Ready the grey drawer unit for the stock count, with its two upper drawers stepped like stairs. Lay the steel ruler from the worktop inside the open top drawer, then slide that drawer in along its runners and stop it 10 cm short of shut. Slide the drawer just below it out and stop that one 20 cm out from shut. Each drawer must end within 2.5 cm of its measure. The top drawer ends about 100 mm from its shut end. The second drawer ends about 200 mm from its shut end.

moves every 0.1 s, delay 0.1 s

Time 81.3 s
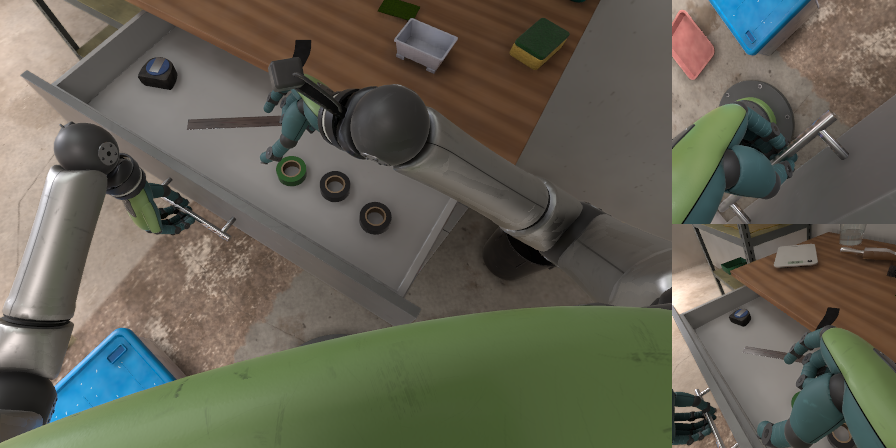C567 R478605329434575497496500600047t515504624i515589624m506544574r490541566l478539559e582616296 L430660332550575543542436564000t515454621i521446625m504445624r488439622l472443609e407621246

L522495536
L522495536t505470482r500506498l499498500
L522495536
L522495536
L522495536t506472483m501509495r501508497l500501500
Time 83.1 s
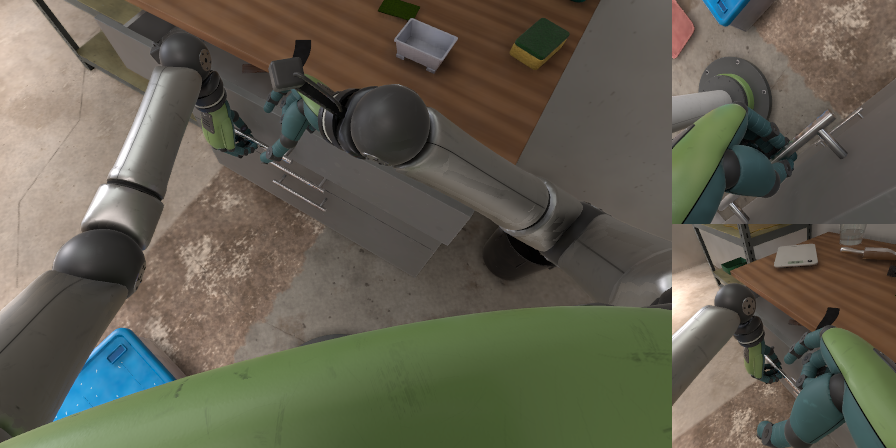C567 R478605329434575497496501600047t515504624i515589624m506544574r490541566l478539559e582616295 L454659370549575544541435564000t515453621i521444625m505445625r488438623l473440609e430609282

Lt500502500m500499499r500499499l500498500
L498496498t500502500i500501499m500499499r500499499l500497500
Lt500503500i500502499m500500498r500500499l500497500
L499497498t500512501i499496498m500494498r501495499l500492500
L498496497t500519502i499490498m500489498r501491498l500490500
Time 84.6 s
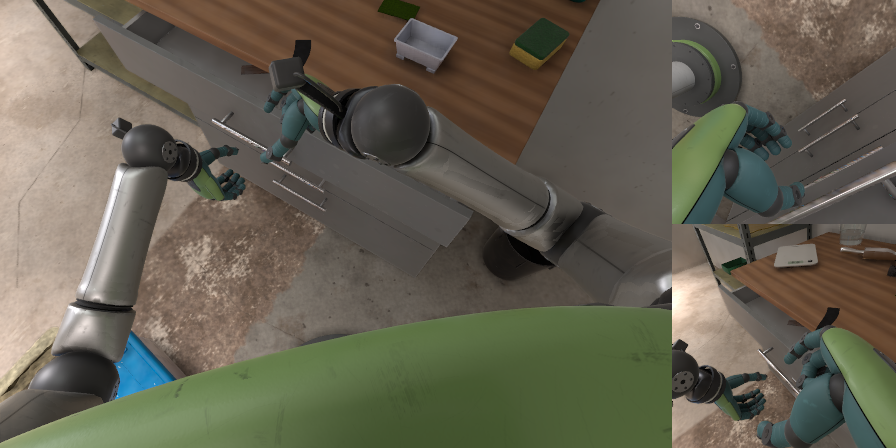C566 R478605329434575497496501600047t515504624i515589624m506544574r490541566l478539559e582617296 L448665352549546574521411541040t514480624i521426625m504426625r487425622l473423609e421629243

L508539496516493493500e513511466
L508539497516493494500
L509540498516493494500
L510539500515493494500
L515535509513494494500
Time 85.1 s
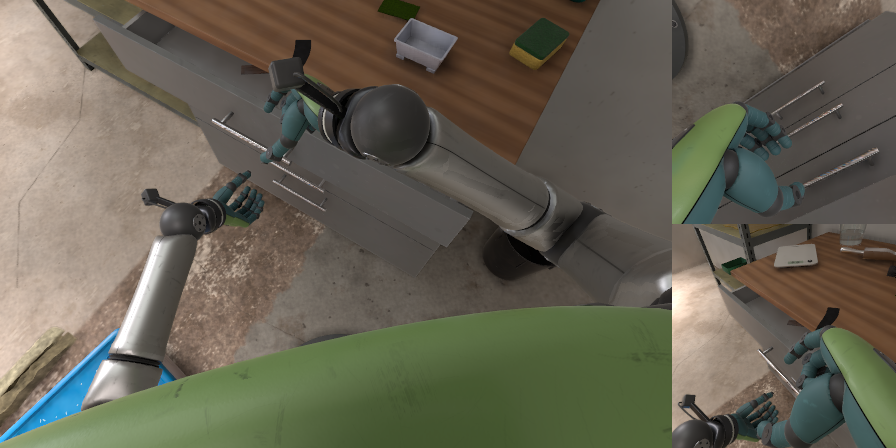C566 R478605329434575497496500600047t515504624i515589624m506544574r490541566l478539559e582617296 L452683351543518589508402517040t514480624i521426625m504426625r487425622l473423609e428633231

L520528520511495495500
L518516523506497498500
L513506519502499500500
L508501511
hold
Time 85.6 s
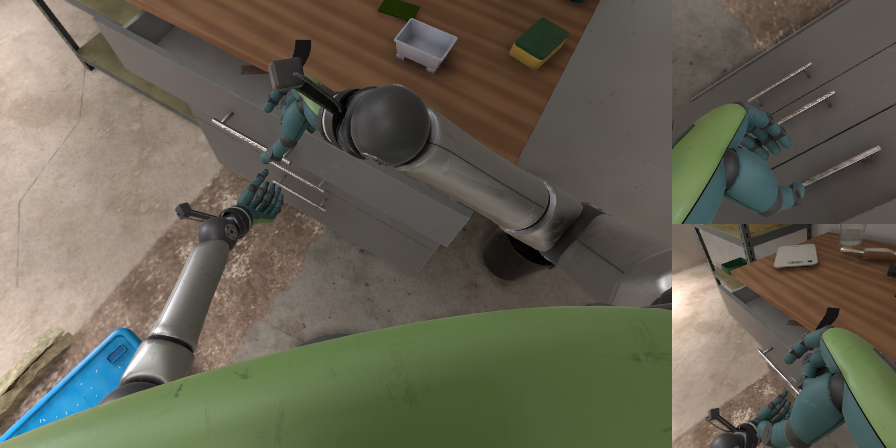C567 R478605329434575497496500600047t515504624i515589624m506544574r490541566l478539559e582617296 L459693360538503593502400503040t514480624i521426625m504426625r487425622l473423609e437633238

hold
hold
L505502507t501498500i500502500m500502500r500503500l500502500
L510502514t501496499m500501500l500503500
L515502521t502483497i499508499m500504500e507494525
L517503523t500498500i500501500m500500501e508492530
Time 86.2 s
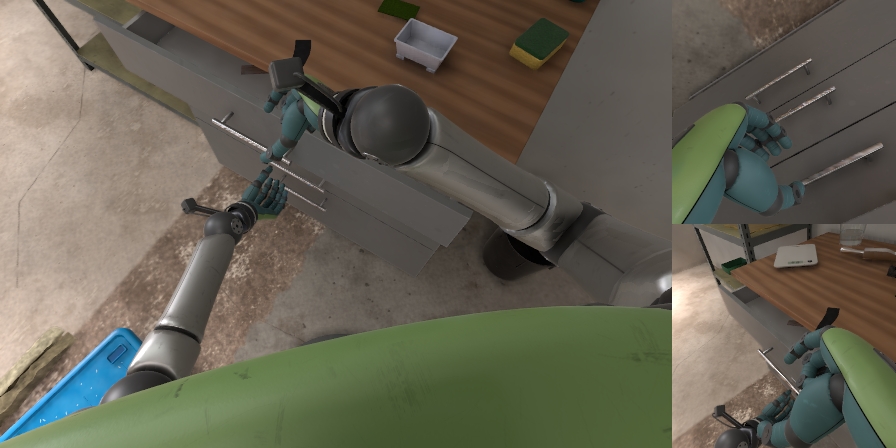C567 R478605329434575497496500600047t515504624i515589624m506544574r490541566l478539559e582617296 L462693363538504593502400503037t515479624i521427625m504427625r487427622l473425609e439632242

L518503525t501487497i500507499m500504499e512490532
L520503525t499508502i500497501m500501500e510487535
L519503525499501499500e506484537
L516503522t499509502i500496501m500499501e505482537
L514502517e505483531
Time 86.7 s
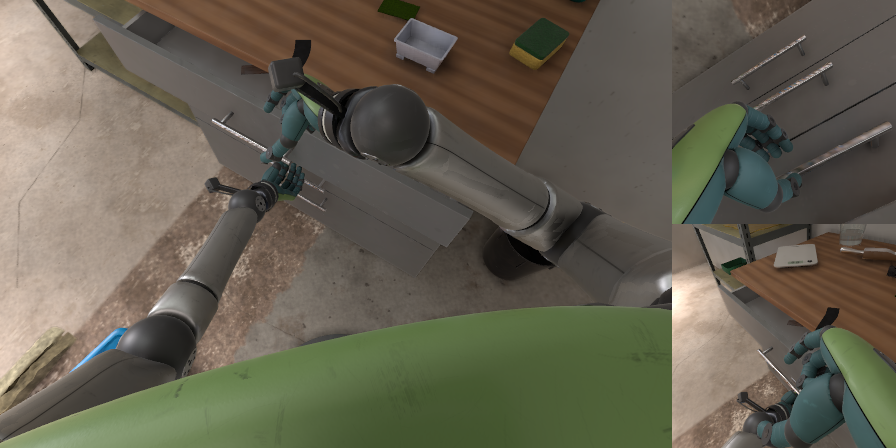C567 R478605329434575497496500600047t515504624i515589624m506544574r490541566l478539559e582617296 L473695378538504592501400503031t515476624i521429625m504429625r487428622l473426609e444624265

L508502512e504486523
L503501506e502492513
hold
hold
L500500500
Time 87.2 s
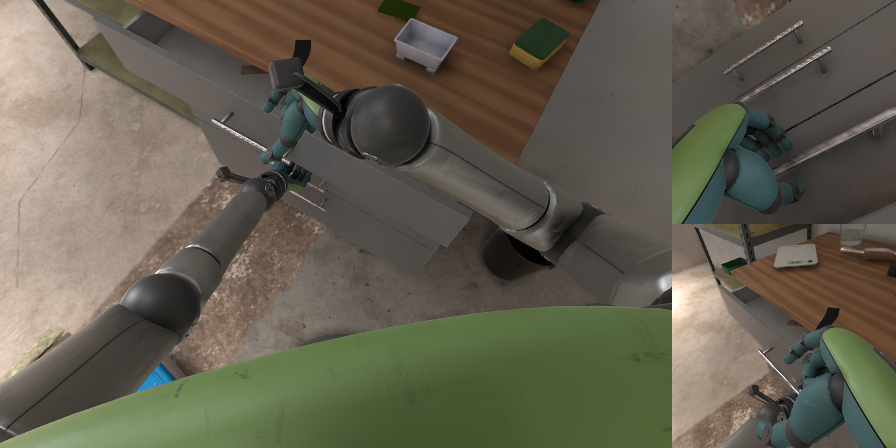C566 R478605329434575497496500600047t515504624i515589624m506544574r490541566l478539559e582617296 L476695382538504592501400504034t515477625i521429626m504429626r487428622l473426609e445620271

Lt500496500i500503500m500503500r500503500l500502500
L501500501t500494500i500506500m500506500r500506500l500504500
Lt500494500l500504500
L501500501t500495500i500506500m500506500r500506500l500505500e498497505
L501501501t500495500i500506500m500506500r500506500l500505500e497496505
Lt500496500i500506500m500506500r500506500l500505500
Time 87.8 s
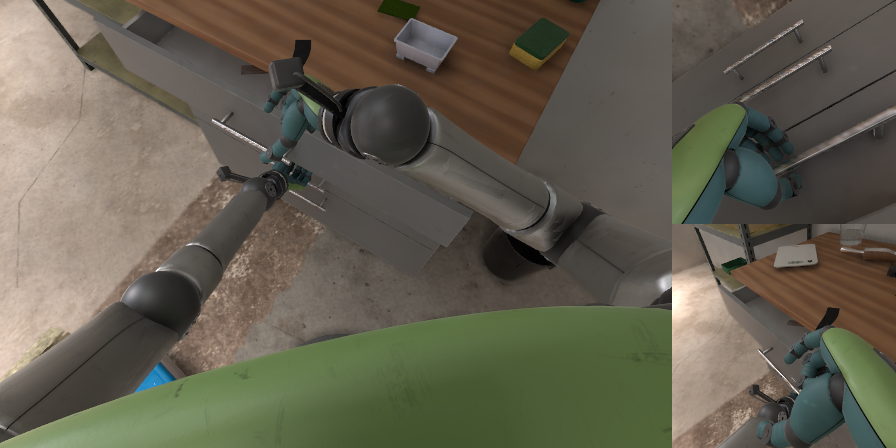C566 R478605329434575497496500600047t515504624i515589624m506544574r490541566l478539559e582617296 L476696382539504592501400504021t515471625i521435626m504435626r487434622l473430609e445619272

Lt500495500i500506500m500506500r500506500l500505500
Lt500495500i500506500m500506500r500506500l500505500
Lt500495500i500506500m500506500r500506500l500506500
Lt500500499i500507500m500506500r500506500l500506500
L500500500t500497499i500503499m500501499r500507499l500506500
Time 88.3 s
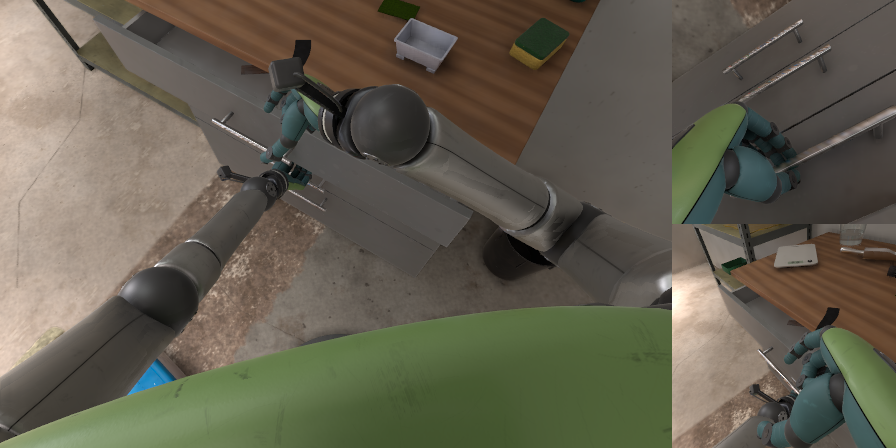C567 R478605329434575497496500600047t515504624i515589624m506544574r490541566l478539559e582617296 L476696383538504592501400504007t515466625i521443626m504444626r487444622l473440610e445619273

Lt502482494i499510496m500504498r501503499l500508500
L500499500t504467486i499516492m501507496r501505498
L498500495t505459478i498521489m501510494r502507497l500503499
L494500490i498521489r501506497l501506498
L489501483t504462479i497522489m500510495r501506497
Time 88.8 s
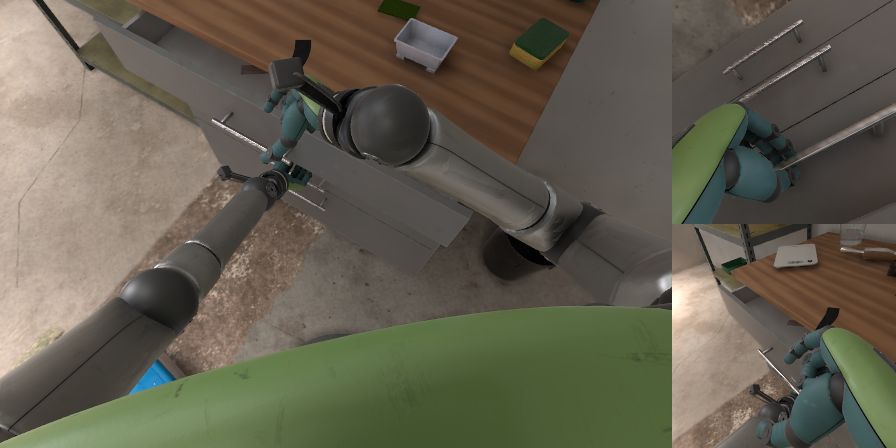C567 R478605329434575497496501600047t515504624i515589624m506544574r490541566l478539559e582616295 L476695382539504592502400503000t516462624i523446625m505447625r488447622l473443610e444621270

L484502477t504468482m500506497l502508497
L480503471t505472484m500506498l501503499
L479502468500500500500l500501500
L477502465t506472484
L476502463e475510459
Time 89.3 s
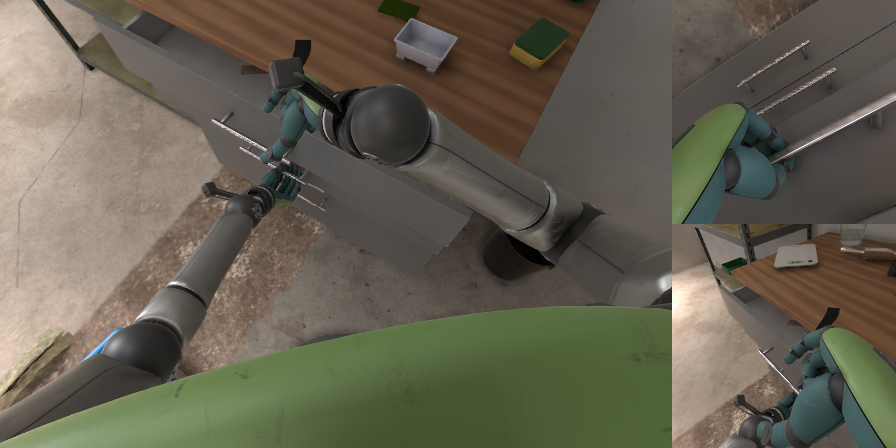C567 R478605329434575497496501600047t515504624i515589624m506544574r490541566l478539559e582617296 L467695369539504592502400503000t514453621i520448625m504451623r488452619l473448609e436630250

L476502462i499520490e474506460
L476502463t506471483
L477502465e482502464
L479502467m501507496e488502465
L482502472e489500472
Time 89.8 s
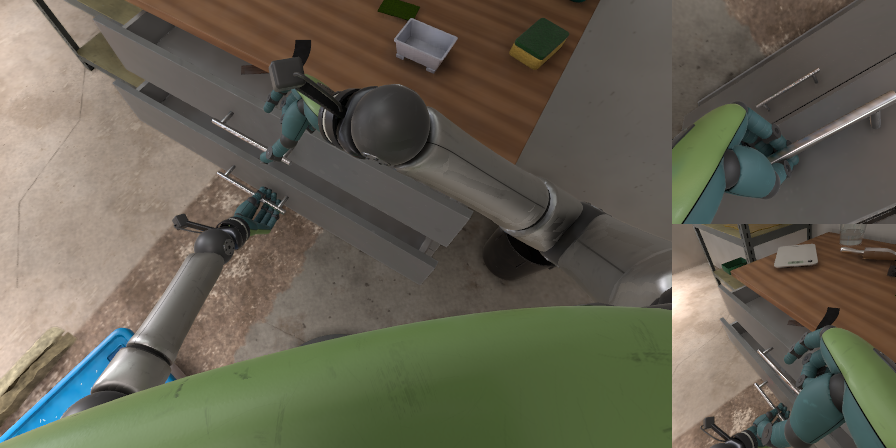C566 R478605329434575497496501600047t515504624i515589624m506544574r490541566l478539559e582617296 L455695350538504592502400504000t514453621i522449624m504451623r488452619l472448609e426632230

L485502478i497519491
L489502483
L492502488
hold
L498502498
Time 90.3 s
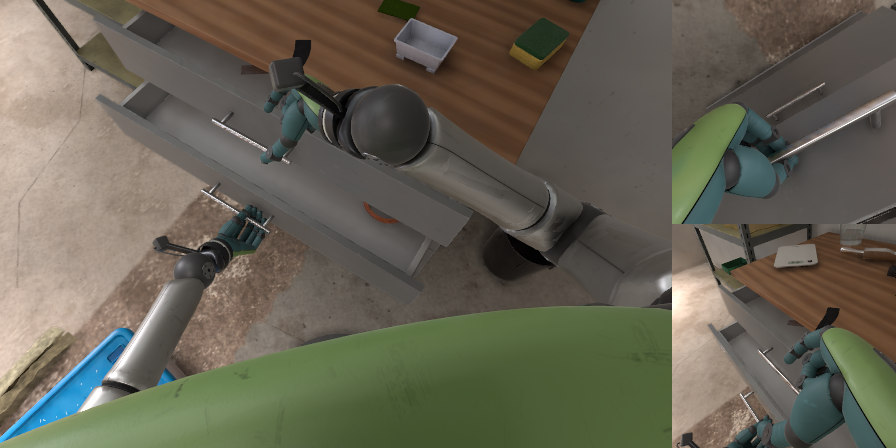C566 R478605329434575497496500600047t515504624i515589624m506544574r490541566l478539559e582617296 L450695341538504592502400503000t514453621i521448625m504451623r488452619l472448609e422632223

L499502499i498521489
hold
hold
L502502503
L505502508i497519490
L506502509
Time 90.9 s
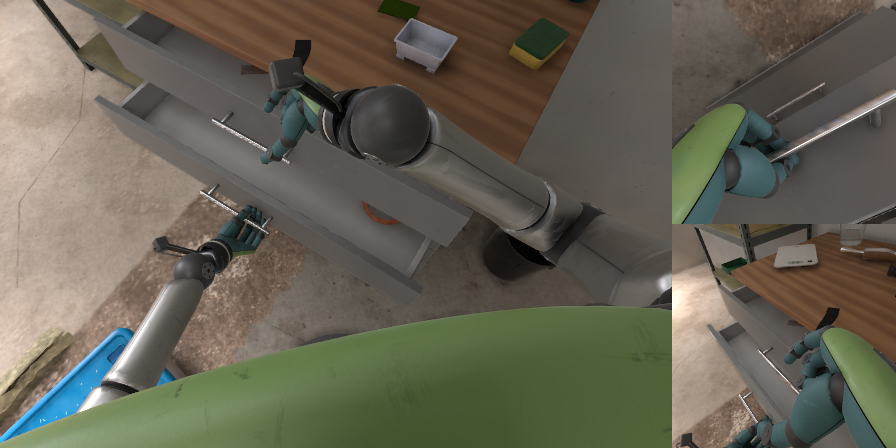C566 R478605329434575497496500600047t515504624i515589624m506544574r490541566l478539559e582617296 L450695342538504592502400503000t514452621i522449625m504451623r488452619l473449609e422632223

L506501509l500501500
L504501506
hold
Ll500501500
hold
Lt505473484m500506497
L499501499t504484491i498511494m500500499r499494501l498496501
Lt501508501i499491500m500487502r499484502l498486501
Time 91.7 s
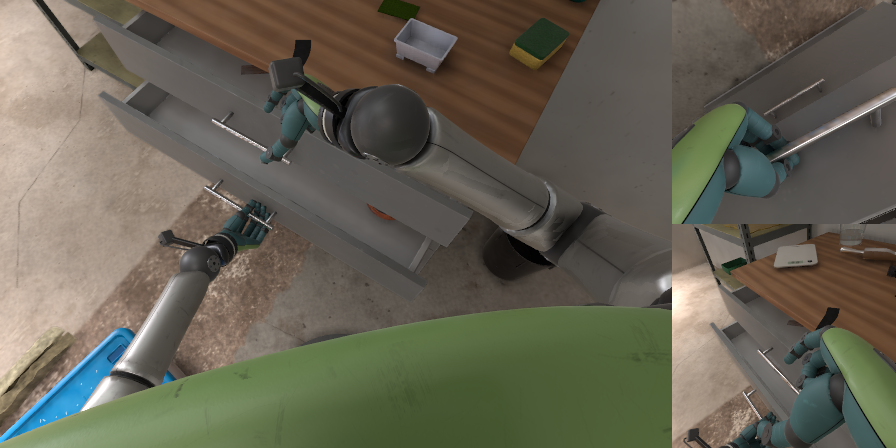C566 R478605329434575497496500600047t515504624i515589624m506544574r490541566l478539559e582617296 L452695345539504592502400503000t514452621i522449625m504451623r488452619l473450609e425632226

L499501498t501524504i499481501m500482503r499480502l499479500
Lt500528504i499482501m500486502r500485501
Lt500522503i499487501m500488501r500489501
L499500500t500508501i499495500m500493500r500494500l501495499
Lt500501500l501497500
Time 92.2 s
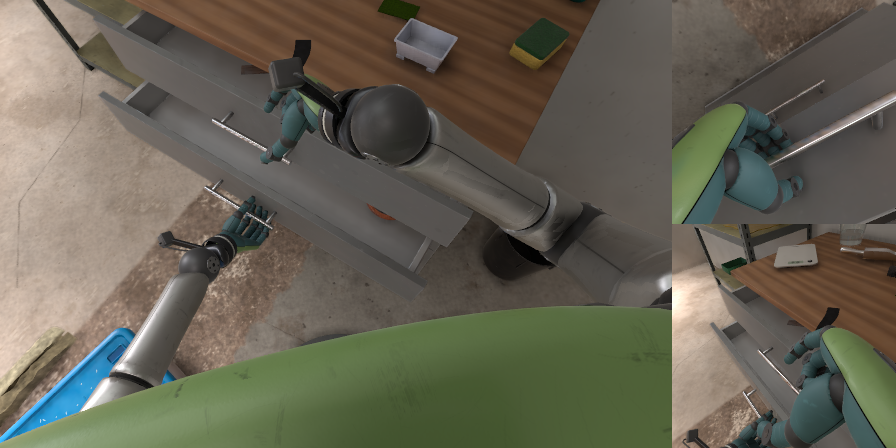C567 R478605329434575497496500600047t515504624i515589624m506544574r490541566l478539559e582617296 L452696344539504592502400504030t515477624i522430626m504434625r487432621l471429609e424632226

L499500498
L495499492
L490499485
L487496480
L486491478
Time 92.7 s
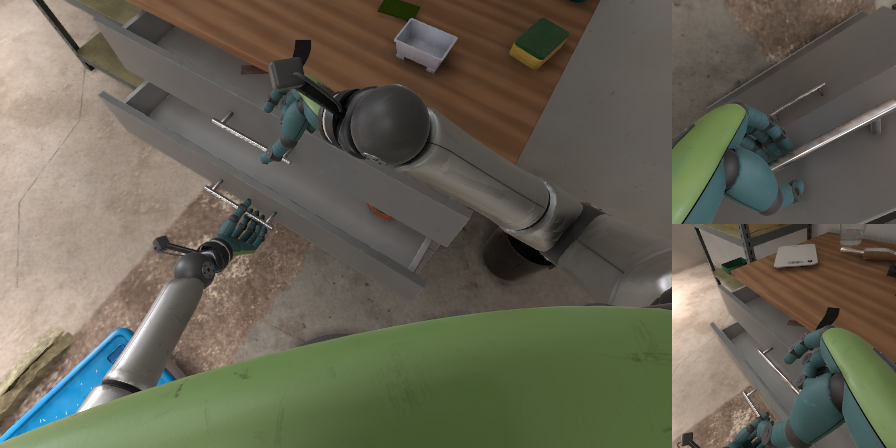C567 R478605329434575497496500600047t515504624i515589624m506544574r490541566l478539559e582617296 L449695340539504592502400504034t515478624i521429626m504429625r487428621l472426609e421631220

L487483479
L489475482e488493474
L491466486e496495474
L493459488e504497474
L494459491e507498478
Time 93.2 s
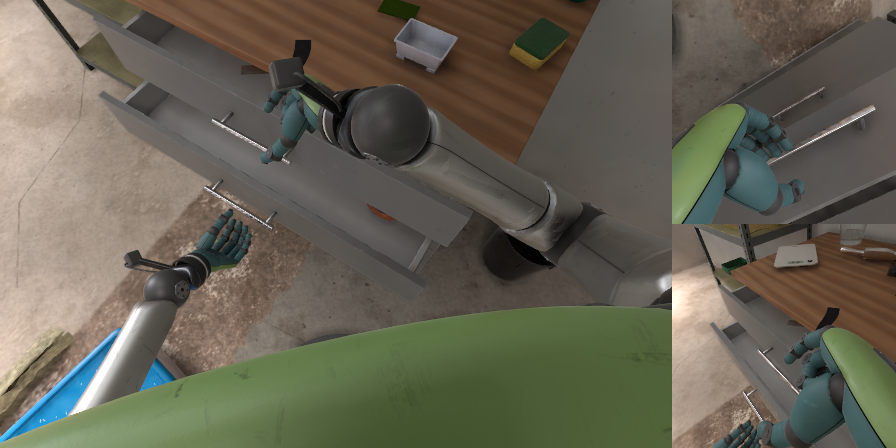C567 R478605329434575497496501600047t515504624i515589624m506544574r490541566l478539559e582617296 L442681330539504592502400504034t515478624i521429626m504429625r487428621l472426609e418628205

L494464493e510499483
L496472495e508500488
L498481496
L499491498
hold
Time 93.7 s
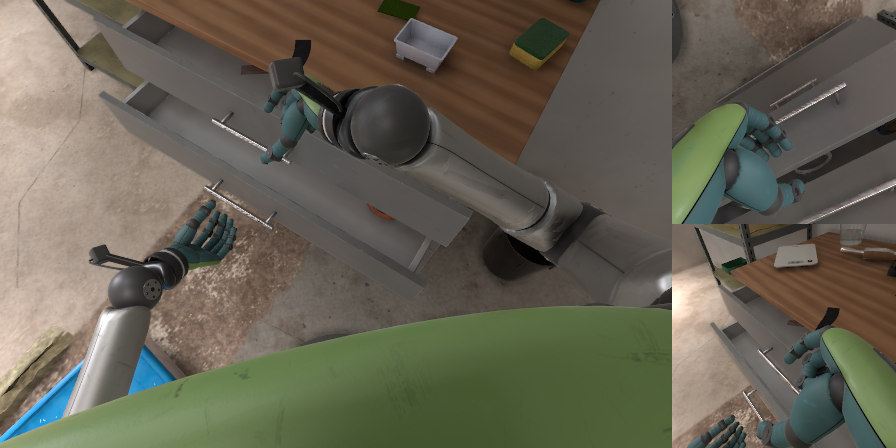C567 R478605329434575497496501600047t515504624i515589624m506544574r490541566l478539559e582617296 L440666326539504592502400504034t515478624i521429626m504429625r487428621l472426609e420628200

hold
hold
hold
hold
hold
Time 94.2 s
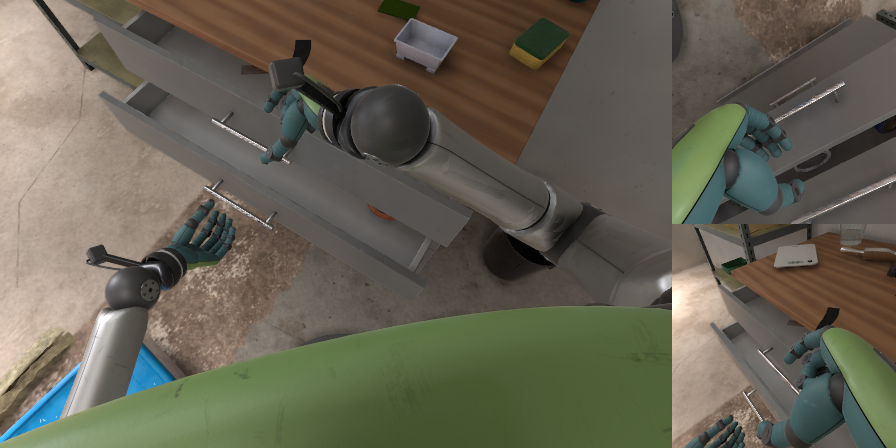C567 R478605329434575497496500600047t515504624i515589624m506544574r490541566l478539559e582617296 L440666326539504592502400504034t515478624i521429626m504429625r487428621l472426609e420628199

hold
hold
hold
hold
hold
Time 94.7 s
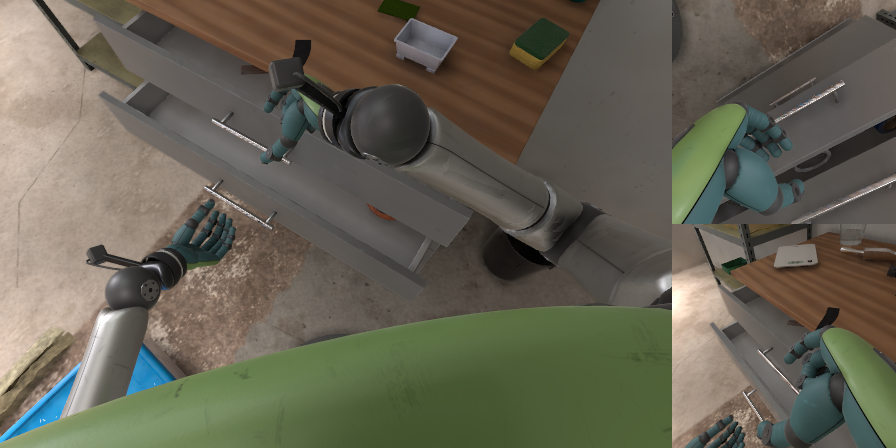C567 R478605329434575497496500600047t515504624i515589624m506544574r490541566l478539559e582617296 L440666326539504592502400504034t515478624i521429626m504429625r487428621l472426609e420628199

done
